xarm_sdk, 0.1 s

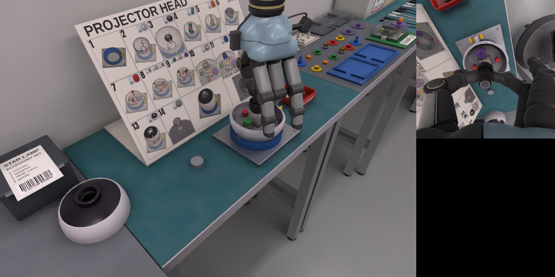R 554 -380 107, 0 -1 -100, -86 50 0, 17, tips 0 -23 157, 30 95 176, 0 18 159, -30 95 176. Camera 313 72 439, 49 -57 -66, -78 -62 -4
arm.set_servo_cartesian([554.0, -379.9, 106.5, -180.0, -0.4, -120.3])
arm.set_gripper_position(97)
arm.move_thumb(0.0, -22.5, 157.2)
arm.move_index(30.3, 95.4, 175.9)
arm.move_middle(0.0, 18.0, 159.3)
arm.move_ring(-30.3, 95.1, 175.9)

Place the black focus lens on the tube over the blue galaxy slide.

arm.set_servo_cartesian([553.4, -379.3, 98.3, -179.9, -0.4, -120.3])
arm.set_gripper_position(15)
arm.move_thumb(0.0, -18.3, 155.5)
arm.move_index(30.3, 96.2, 175.6)
arm.move_middle(0.0, 12.2, 156.8)
arm.move_ring(-30.3, 95.8, 175.6)
